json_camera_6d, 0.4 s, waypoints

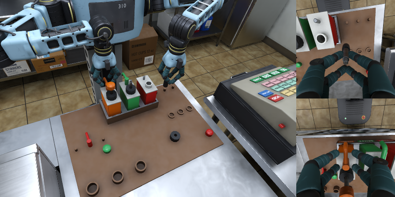R -174 -77 751, -10 67 73, 90 -25 36, 25, tips 18 -21 130, 19 20 130, -19 22 131, -19 -22 131. L 87 -82 747, -10 66 75, 94 -18 29, 6, tips 18 11 130, 19 -11 131, -19 -5 129, -19 6 129. Base. Camera 703, 9 -65 -75
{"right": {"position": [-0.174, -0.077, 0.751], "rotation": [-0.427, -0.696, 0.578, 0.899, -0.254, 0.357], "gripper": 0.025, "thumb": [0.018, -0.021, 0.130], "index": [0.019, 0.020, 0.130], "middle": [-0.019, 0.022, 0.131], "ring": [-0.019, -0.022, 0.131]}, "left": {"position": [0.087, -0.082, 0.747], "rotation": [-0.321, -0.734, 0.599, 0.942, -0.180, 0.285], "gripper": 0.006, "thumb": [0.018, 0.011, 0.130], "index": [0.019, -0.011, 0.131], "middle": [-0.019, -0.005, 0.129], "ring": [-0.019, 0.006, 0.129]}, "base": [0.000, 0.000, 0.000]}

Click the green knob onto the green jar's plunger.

{"right": {"position": [-0.154, -0.100, 0.679], "rotation": [-0.346, -0.717, 0.605, 0.932, -0.192, 0.306], "gripper": 0.037, "thumb": [0.018, -0.026, 0.131], "index": [0.019, 0.027, 0.131], "middle": [-0.019, 0.027, 0.131], "ring": [-0.019, -0.027, 0.131]}, "left": {"position": [0.040, -0.106, 0.726], "rotation": [-0.211, -0.756, 0.620, 0.971, -0.089, 0.223], "gripper": 0.000, "thumb": [0.019, -0.002, 0.124], "index": [0.019, 0.011, 0.119], "middle": [-0.019, 0.011, 0.119], "ring": [-0.019, -0.009, 0.121]}, "base": [0.000, 0.000, 0.000]}
